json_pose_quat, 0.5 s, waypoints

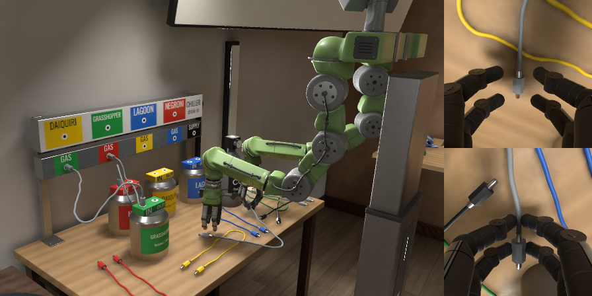R 441 27 49, 0 -1 -100, 65 76 0, 3, tips 19 -8 148, 18 11 148, -18 14 147, -18 -13 146. L 440 291 61, 1 0 -100, -44 90 0, 32, tips 19 24 147, 18 -24 147, -18 -24 147, -18 24 147. Base. Camera -413 1390 767, 57 -77 -28, -80 -61 4
{"right": {"position": [0.441, 0.027, 0.049], "rotation": [0.003, 0.347, 0.938, -0.003], "gripper": 0.003, "thumb": [0.019, -0.008, 0.148], "index": [0.018, 0.011, 0.148], "middle": [-0.018, 0.014, 0.147], "ring": [-0.018, -0.013, 0.146]}, "left": {"position": [0.440, 0.291, 0.061], "rotation": [0.005, -0.224, 0.975, 0.001], "gripper": 0.032, "thumb": [0.019, 0.024, 0.147], "index": [0.018, -0.024, 0.147], "middle": [-0.018, -0.024, 0.147], "ring": [-0.018, 0.024, 0.147]}, "base": [0.000, 0.000, 0.000]}

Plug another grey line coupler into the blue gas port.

{"right": {"position": [0.441, 0.026, 0.049], "gripper": 0.000, "thumb": [0.019, 0.011, 0.138], "index": [0.018, -0.016, 0.134], "middle": [-0.018, -0.009, 0.136], "ring": [-0.018, 0.009, 0.136]}, "left": {"position": [0.445, 0.292, 0.016], "rotation": [0.005, -0.220, 0.976, 0.000], "gripper": 0.018, "thumb": [0.019, 0.020, 0.147], "index": [0.018, -0.020, 0.147], "middle": [-0.018, -0.020, 0.147], "ring": [-0.018, 0.018, 0.146]}, "base": [-0.001, 0.000, 0.000]}
